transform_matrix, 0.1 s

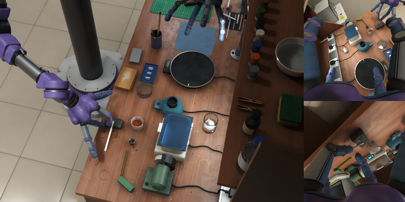R 636 -433 57, 49 30 -82, 69 44 57, 14, tips 0 -18 178, 143 0 160, 0 16 176, -143 0 160. L 727 6 319, 29 -83 -47, -82 -47 32, 195, tips 0 110 179, 110 0 179, 0 -110 179, -110 0 179. Camera 1285 -883 1481, -34 39 -85, 76 65 -1
right matrix: -0.535 0.691 0.486 0.636 0.845 0.441 0.303 -0.433 -0.005 0.572 -0.820 0.057; gripper: 0.014; thumb: 0.000 -0.018 0.178; index: 0.143 0.000 0.160; middle: 0.000 0.016 0.176; ring: -0.143 0.000 0.160
left matrix: 0.486 -0.824 0.290 0.727 -0.294 -0.467 -0.834 0.006 0.823 0.321 -0.469 0.319; gripper: 0.195; thumb: 0.000 0.110 0.179; index: 0.110 0.000 0.179; middle: 0.000 -0.110 0.179; ring: -0.110 0.000 0.179

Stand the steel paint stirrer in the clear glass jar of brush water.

right matrix: -0.535 0.691 0.486 0.636 0.845 0.441 0.303 -0.433 -0.005 0.572 -0.820 0.058; gripper: 0.022; thumb: 0.000 -0.020 0.179; index: 0.146 0.000 0.158; middle: 0.000 0.021 0.179; ring: -0.146 0.000 0.158
left matrix: 0.486 -0.824 0.290 0.727 -0.294 -0.467 -0.834 0.006 0.823 0.320 -0.469 0.319
